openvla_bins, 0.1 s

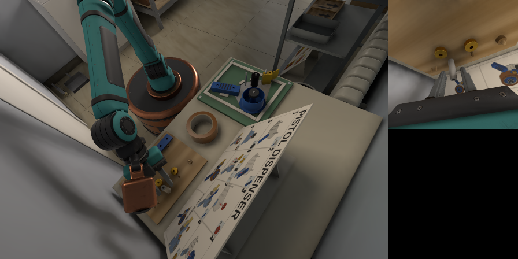R -93 174 564, 47 76 45, 81 -57 13, 34. Camera 605, -19 -46 -87

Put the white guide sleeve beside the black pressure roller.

128 128 128 128 128 128 0
